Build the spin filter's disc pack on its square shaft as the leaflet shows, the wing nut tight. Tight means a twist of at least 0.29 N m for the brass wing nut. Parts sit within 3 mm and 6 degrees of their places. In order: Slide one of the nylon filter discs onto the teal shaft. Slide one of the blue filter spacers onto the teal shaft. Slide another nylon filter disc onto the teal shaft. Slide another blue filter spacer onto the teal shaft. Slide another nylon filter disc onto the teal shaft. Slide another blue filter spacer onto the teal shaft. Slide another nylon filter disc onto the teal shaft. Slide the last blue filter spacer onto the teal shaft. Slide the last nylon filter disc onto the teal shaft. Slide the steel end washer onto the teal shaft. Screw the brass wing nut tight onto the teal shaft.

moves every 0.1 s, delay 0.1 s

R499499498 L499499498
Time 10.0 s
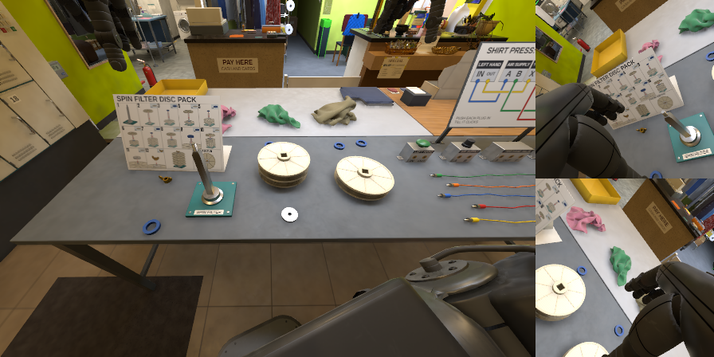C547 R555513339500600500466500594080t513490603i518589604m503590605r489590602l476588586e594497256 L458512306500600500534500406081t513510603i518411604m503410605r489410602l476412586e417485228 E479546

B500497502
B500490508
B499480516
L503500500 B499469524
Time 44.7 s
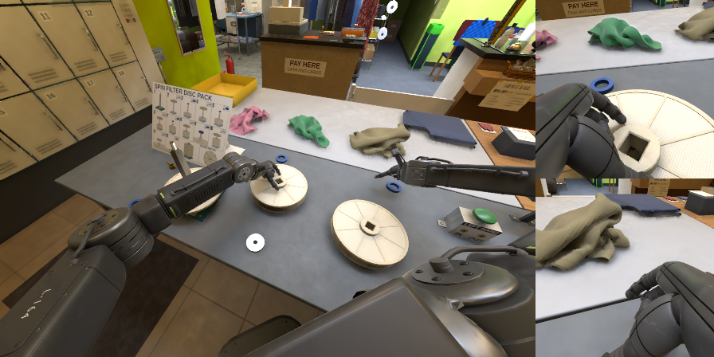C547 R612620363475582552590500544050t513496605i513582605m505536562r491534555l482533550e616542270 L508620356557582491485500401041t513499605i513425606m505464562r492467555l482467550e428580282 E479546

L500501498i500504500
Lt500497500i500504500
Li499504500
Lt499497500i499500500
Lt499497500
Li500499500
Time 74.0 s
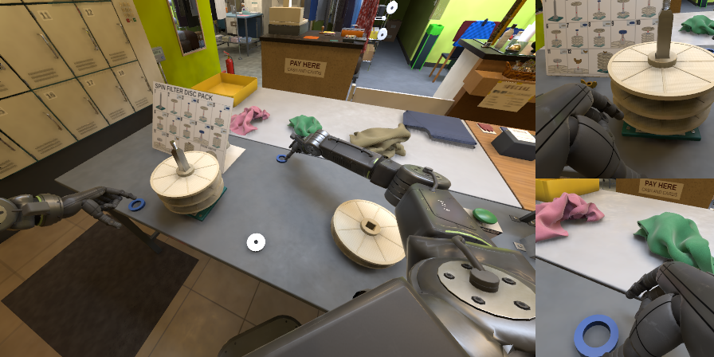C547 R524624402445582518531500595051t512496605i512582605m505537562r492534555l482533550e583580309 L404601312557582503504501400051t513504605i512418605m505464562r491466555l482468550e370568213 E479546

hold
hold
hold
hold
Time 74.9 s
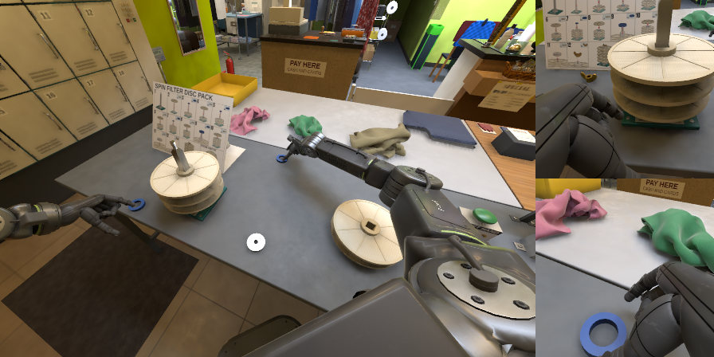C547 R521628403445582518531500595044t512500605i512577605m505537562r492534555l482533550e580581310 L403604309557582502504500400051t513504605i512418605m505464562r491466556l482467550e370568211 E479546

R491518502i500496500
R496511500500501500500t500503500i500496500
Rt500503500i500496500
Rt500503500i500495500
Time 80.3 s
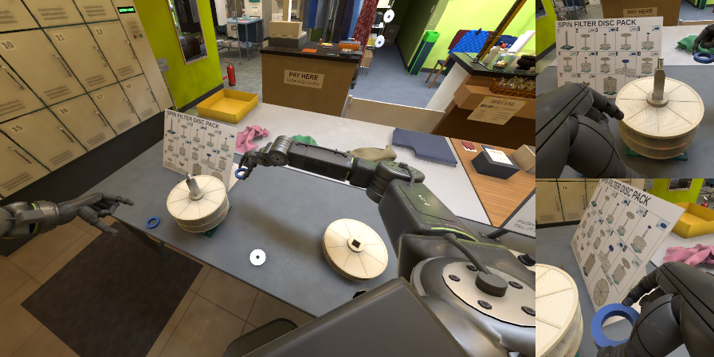C547 R476618365446582481468500595031t512508604i512566605m505538553r492535547l482535543e573582313 L403602309557582502504500400051t513504605i512418605m505464562r491466556l482467550e370568211 E479546

R501469499e498470501 L501469499e500471502
R501470499e499471501 L501470499e500471502
R501471499e499473501 L501471499e500473502
R501474499e498475500 L501473499e500475502
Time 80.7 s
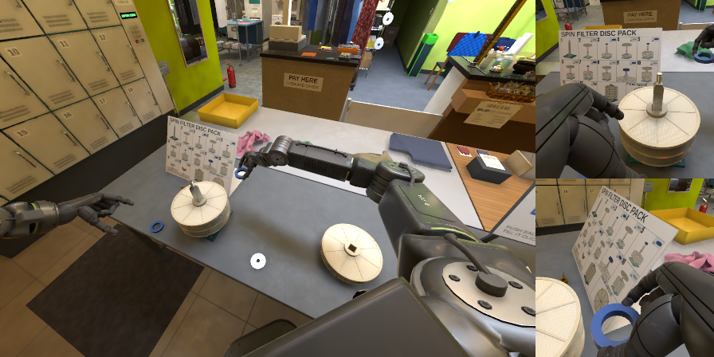C547 R476618365446582481468500595031t512508604i512566605m505538553r492535547l482535543e573581313 L403602309557582502504500400051t513504605i512418605m505464562r491466556l482467550e370568211 E479546

R501473499e498474500 L501473499e500475502
R501475499e498473500 L501475499e500474502
R501479499e498475500 L501479499e500475502
R501485499e498481500 L501485499e500482503
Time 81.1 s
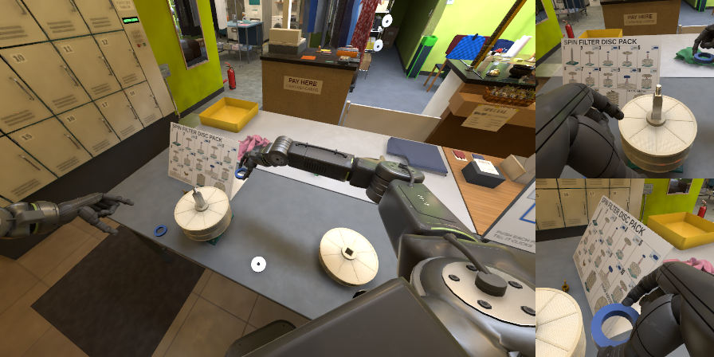C547 R476618365446582481468500595031t512508604i512566605m505538553r492535547l482535543e573582313 L403603309557582502504500400051t513504605i512418605m505464562r491466556l482467550e370568211 E479546

L501491499
hold
R500497499
hold
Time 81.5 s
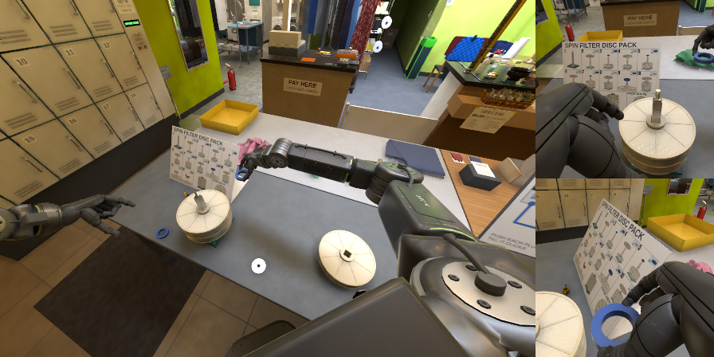C547 R476620365446582481468500595031t512508604i512566605m505538553r492535547l482535543e573581313 L403604309557582502503500400051t513504605i512418605m505464562r491466556l482467550e370567211 E479546

hold
hold
hold
B501502497
B502508490
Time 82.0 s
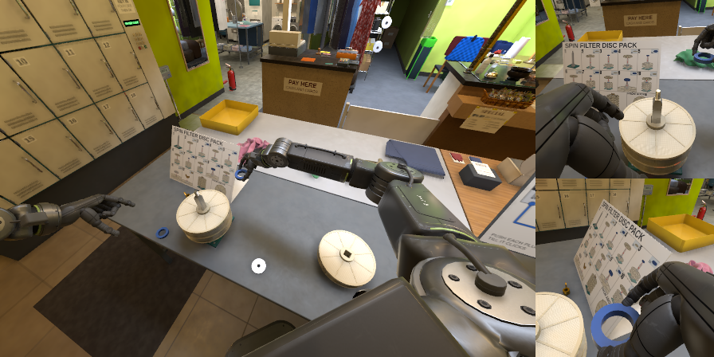C547 R476620365446582481468500595031t512508604i512566605m505538553r492535547l482535543e573581313 L403604309557582502504500400051t513504605i512418605m505464562r491466556l482467550e370567211 E479546

B504517481
B507526471
R497499498 B509534462
B512542453
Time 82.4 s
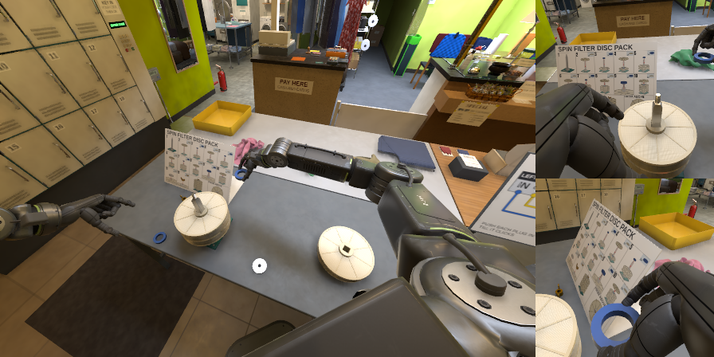C547 R475620365446582481468500595031t512508604i512566605m505538553r492535547l482535543e571581315 L402604309557582502504500400051t513504605i512418605m505464562r491466556l482467550e370567209 E479546

B514548445
B516553439
B517557434
B518561430
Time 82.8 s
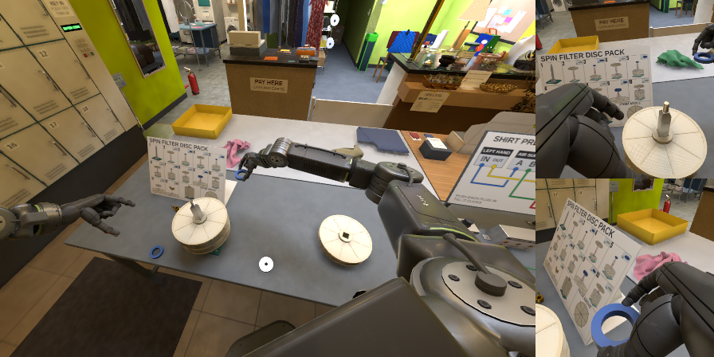C547 R476620366446582481468500595031t512508604i512566605m505538553r492535547l482535543e573581316 L403604310557582502504500400051t513504605i512418605m505464562r491466556l482467550e373567208 E479546

B519563427
B520564426
B520564426
B519563428
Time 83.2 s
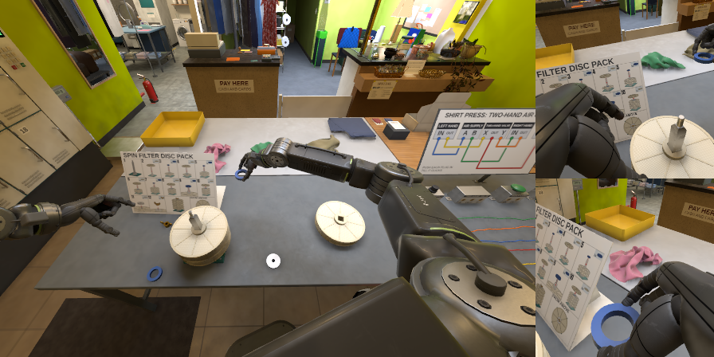C547 R476619366446582481468500595031t512508604i512566605m505538553r492535547l482535543e573581316 L403604310557582502504500400051t513504605i512418605m505464562r491466556l482467550e373567208 E479546

B519560431
B517556435
B515552440
B513546447
